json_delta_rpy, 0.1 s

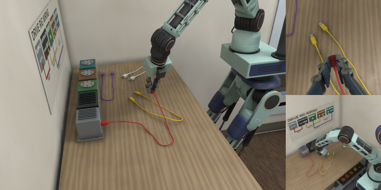R 535 134 107, 7 -41 -91, -98 -20 1, 15. Base. Camera 736 1088 649, -14 -85 -51, -98 19 -3

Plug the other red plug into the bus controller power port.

{"arm": {"position": {"x": 8.8, "y": 1.5, "z": -0.2}, "rotation": {"roll": 0.1, "pitch": 0.2, "yaw": 3.8}, "grip": 0.00}}
